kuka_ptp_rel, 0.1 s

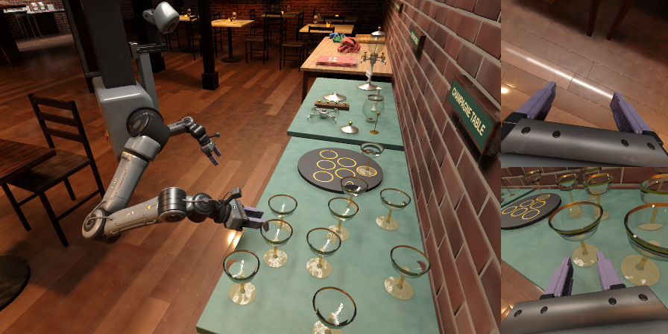R joints -48 22 81 128 -60 -5 -115, 264 -618 807, 87 -20 -44, -22 -97 0, 42. L joints -1 26 0 104 -66 -50 -136, 468 254 530, 42 -25 -87, -54 -84 -2, 94. Torso joints 171. Base. Camera -103 -1234 1450, 40 75 -53, 88 -48 -1

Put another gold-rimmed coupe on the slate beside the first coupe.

R: PTP_REL {A1 0.43, A2 0.47, A3 -0.81, A4 -0.40, A5 0.34, A6 -0.62, A7 -0.22}
L: PTP_REL {A1 0.07, A2 0.00, A3 -0.01, A4 -0.05, A5 -0.02, A6 0.00, A7 0.01}
